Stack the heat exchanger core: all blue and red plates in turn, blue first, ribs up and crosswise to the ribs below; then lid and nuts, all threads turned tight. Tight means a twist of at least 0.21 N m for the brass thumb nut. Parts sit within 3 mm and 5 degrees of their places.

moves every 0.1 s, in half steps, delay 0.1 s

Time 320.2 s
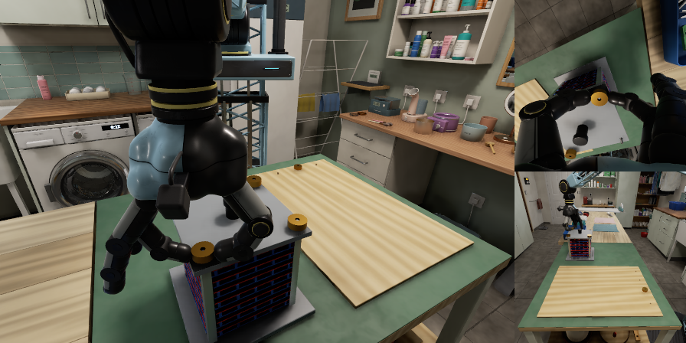C526 R484560313500600500401500489026t500473657i530594676m500522660r470595676e485447420

R500500500500410500500t500497500m500504500
R500500500501410498500t500501500i500513494r500512494
R500500500501410498500t500501500i500520489r500517491
R500500500500412500500i500522486r500517490
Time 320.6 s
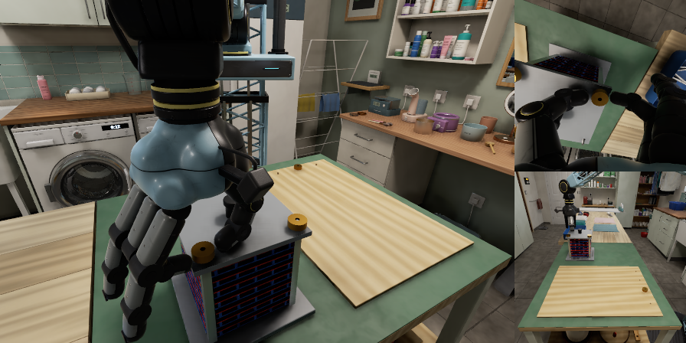C526 R484560313500600500430500428034t500469657i530597675m500526660r470598675e480447420

R503498500498412499500i500513491r500514490
R502498501500410500500i500507495
R500500503500410500500
R500502500501412498500i500503498r500504497
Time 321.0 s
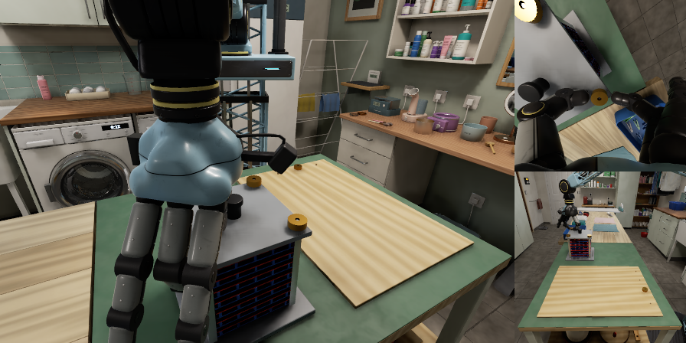C526 R484560312500600500491500400034t500470657i530618662m500528660r470617663e476447419

R500500500501412498500i500504497r500504497
R502500501500410500500i500504497r500504497
R500498500500412500500r500503498
R502498501500412500500
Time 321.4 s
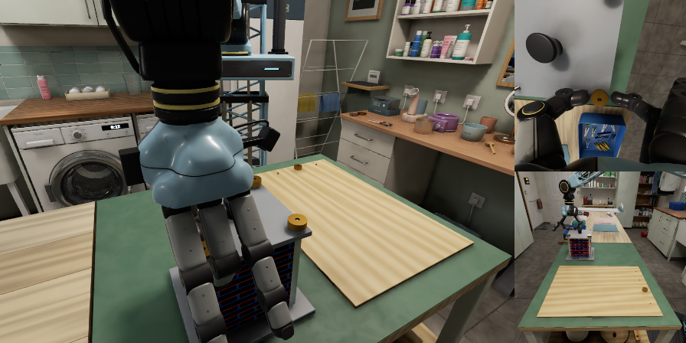C526 R484560313500600500548500412034t500470657i530622659m500527660r470622659e471448419

R500500500500414500500i500501498
R500500500500432500500i500501499r500502498e476508499
R500500503501466498500
hold
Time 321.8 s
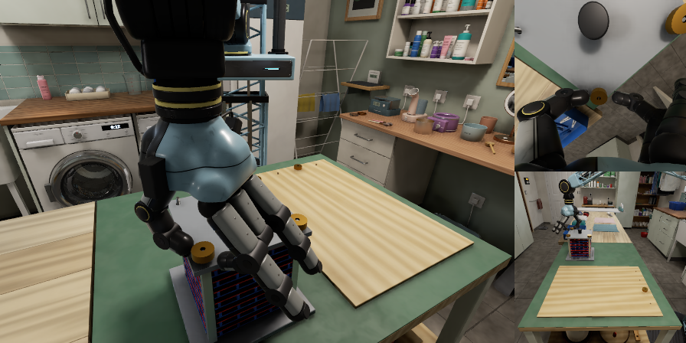C526 R485560312500600500592500460036t500470657i530623658m500529661r470623659e466449419

R499502504500500500500m500495499
Rm500494498
Rm500494498
Rt500503501m500498499r500502498
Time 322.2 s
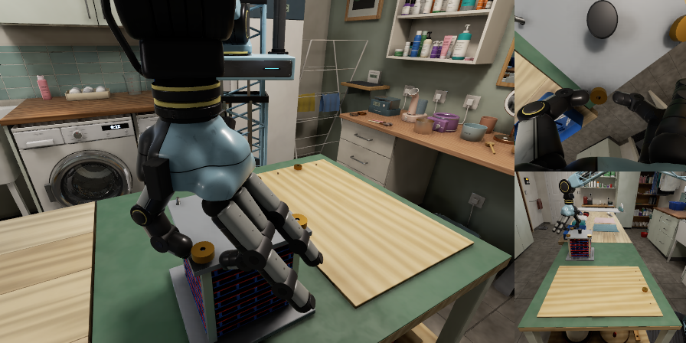C526 R485560312500600500595500468037t500470657i530624657m500530661r470623659e465450419

Rt500504501
Rm500499499
Rt500503500
Rt500498499m500497498
Rt500500499i500497502m500493498r500501499
Rt500502498i500493506m500489496r500497503
Rt500504498i500492506m500488496r500493506
Ri500492506r500491507
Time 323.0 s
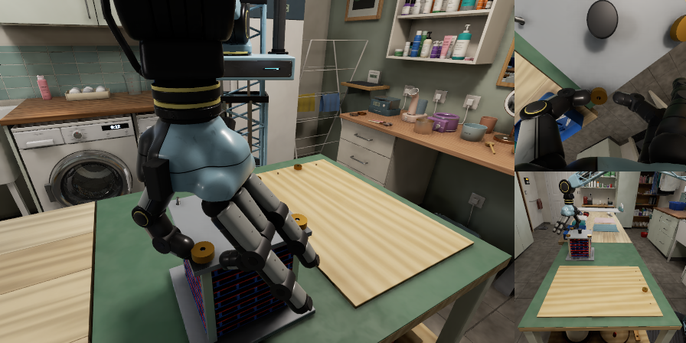C526 R485560312500600500595500468034t500473657i530620661m500531660r470620661e465450419

Ri500492506r500491506
Ri500492505r500493505
Ri500492505r500493504
Ri500492505r500492505
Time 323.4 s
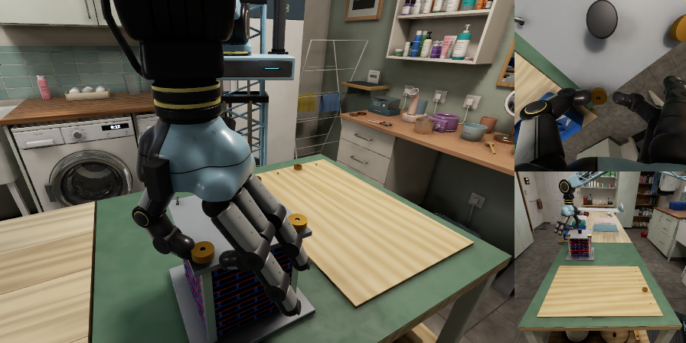C526 R485560312500600500595500468034t500473657i530610668m500530660r470610669e465450419

Ri500492505
Ri500492505r500494503
Ri500492504
Rr500497501
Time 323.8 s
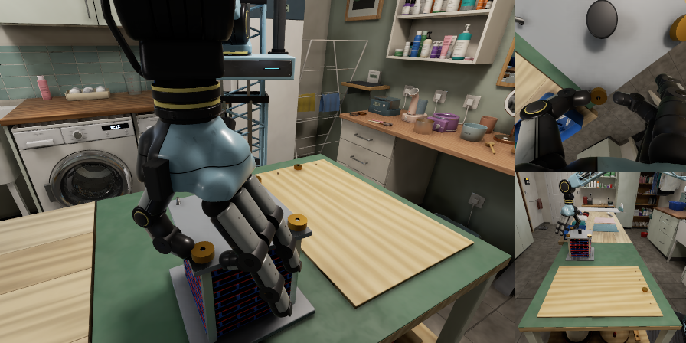C526 R485560312500600500595500468034t500473657i530600674m500530660r470601674e465450419

Rr500496502
Ri500497501r500496502
Ri500498501r500496502
hold
hold
Rr500499500
hold
hold
Rm500489495
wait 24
R498500506502514501500
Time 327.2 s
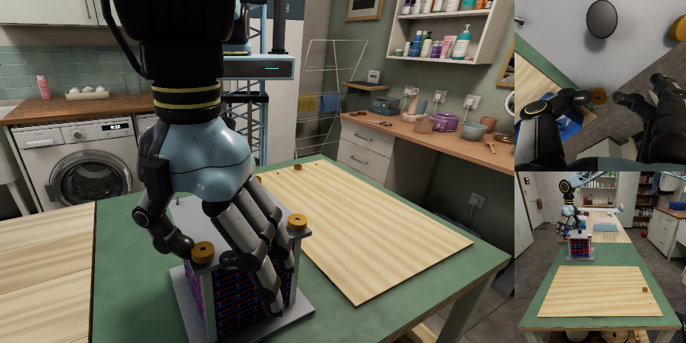C526 R485560312500600500595500468034t500473657i530594676m500530660r470594676e465450419

R498500506502542501500
R499500504500568500500t500504498
R500500500500582500500t500504499m500495500
R500498500500588500500
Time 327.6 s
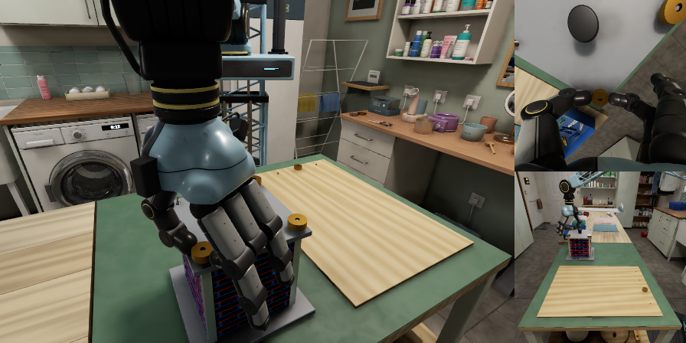C526 R484560313500600500582500442024t500475656i530594676m500523657r470594676e467449419

R501498498500590500500t500504499m500495499
R500500500500588500500t500506498m500493498
R500500500502588501500t500506498
R500500500502588501500
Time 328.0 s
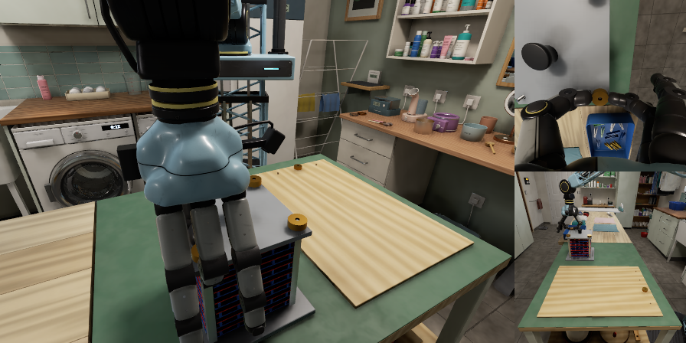C526 R484560313501600500528500404023t500475657i530594676m500522658r470594676e472448419

R498500499499588502500t500506498
R498500499499588502500
R498500499500588500500
R498502499500588500500
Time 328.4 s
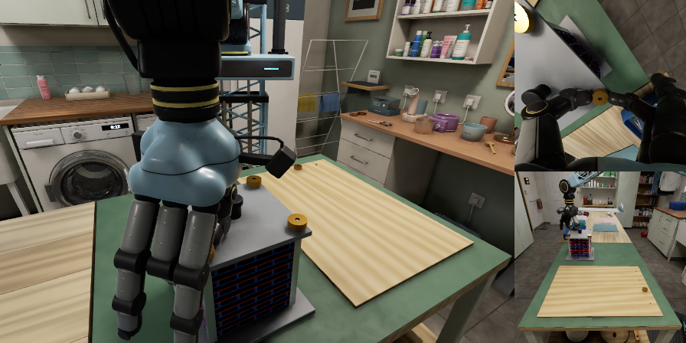C526 R484560313500600500470500405023t500476657i530594676m500522658r470594676e477447420

R498500499500588500500
R498500499502588501500
R497502500502588501500
R499500502500588500500
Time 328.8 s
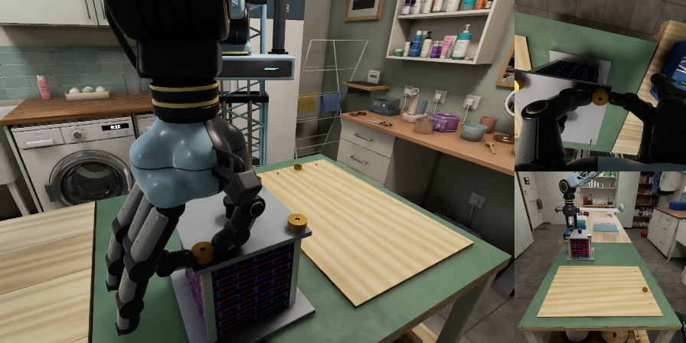C526 R484560313500600500413500451023t500476657i530594676m500522658r470595676e482447420

R499500502500588500500
R497500500500588500500
R497500500502584501500
R499500502502554501500
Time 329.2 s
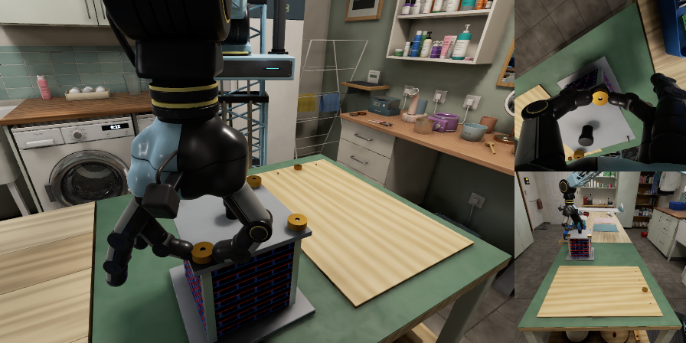C526 R484560313500600500401501516023t500476657i530594676m500522658r470595676e487447420

R499502502499520502500
R497500500
hold
Rt500505498
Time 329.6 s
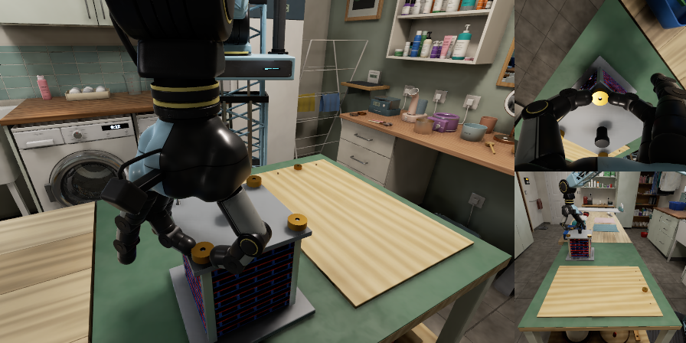C526 R484560313500600500408500540023t500476657i530594676m500522658r470595676e490448420

R499500502501494498500t500502499m500498499
R499500502501488498500t500499500m500501500
R497500500500472500500
R497500500500456500500t500499500m500501500
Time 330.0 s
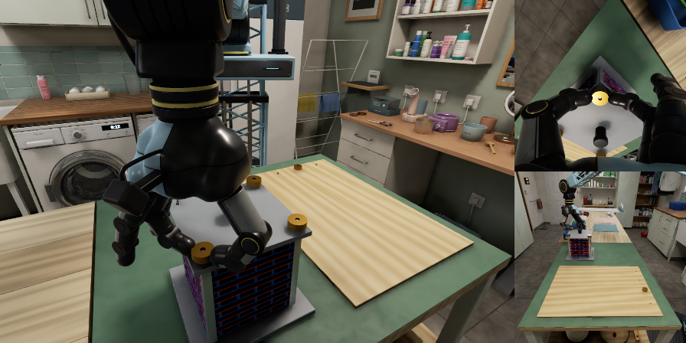C526 R484560313500600500407500536024t500475658i530594676m500522659r470595676e489448420

R500500500500436500500t500499500m500501500
R500502500500418500500t500498500m500503500
R500500500500412500500t500497500m500502500
R500500500501410498500
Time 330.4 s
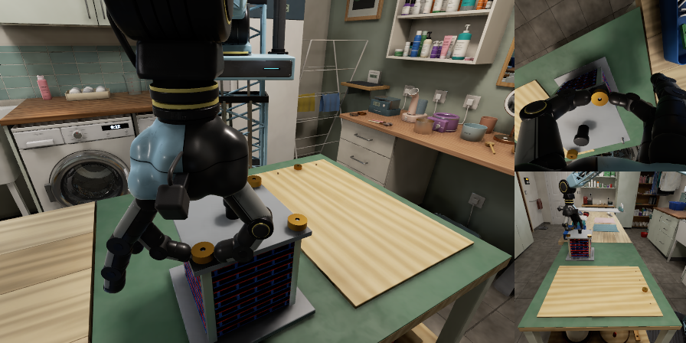C526 R484560313500600500400500490027t500473658i530594676m500524659r470595676e486447420

R500500500501410498500e466500499
R500500500498412499500i500515492m500501501r500515492
R500498500498412499500
R502498501501410498500i500513493r500512493
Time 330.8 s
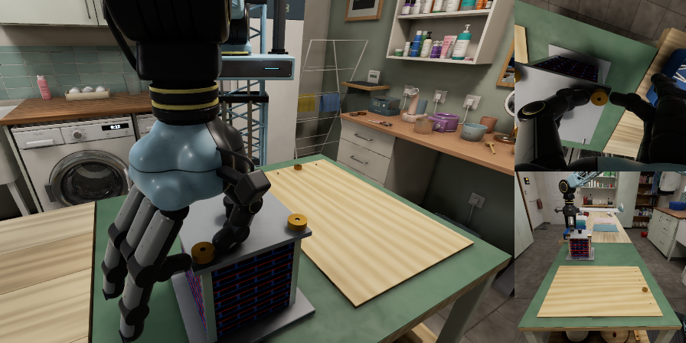C526 R484560312500600500423500436030t500471657i530595676m500525659r470595676e480447420

R503500500501410498500i500511492r500511493
R500502500500412500500i500512491m500501500r500512492
R500500500500412500500i500511491r500512492
R500500500500410500500i500508494r500507494
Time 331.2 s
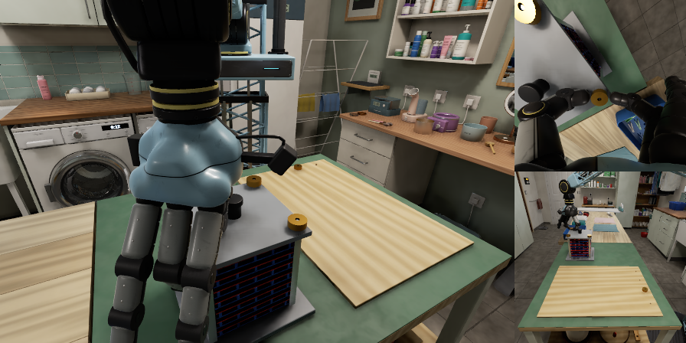C526 R484560312500600500481500402032t500471658i530613666m500526660r470613666e475447419

R500500500500410500500i500505496r500504496
R502498501500412500500i500503498r500504496
R502498501501412498500r500503497
R502500501501412498500
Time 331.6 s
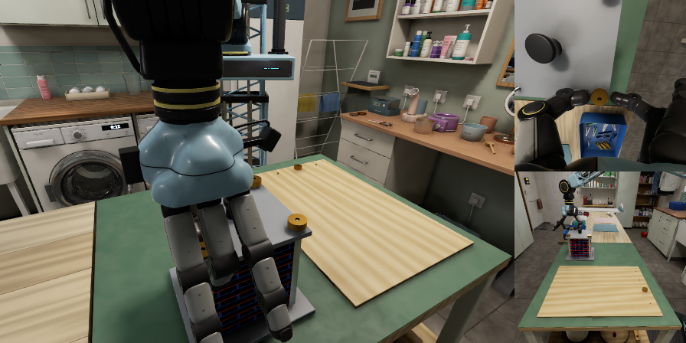C526 R484560313500600500554500416032t500471658i530624658m500527660r470619662e471448419

R497500500500414500500
R500500500500428500500r500503497
R502500501500462500500i500500499r500503497
R500500500500490500500r500503497
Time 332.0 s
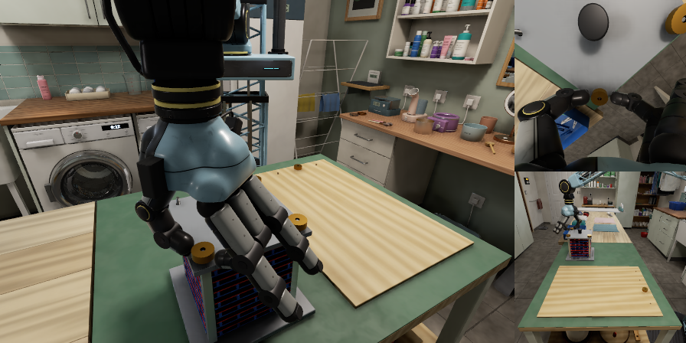C526 R484560313500600500593500464033t500471658i530624657m500527660r470618663e466450419

Ri500501499
Rr500505496
Rt500503500m500498500r500509492
Rt500505500m500496500
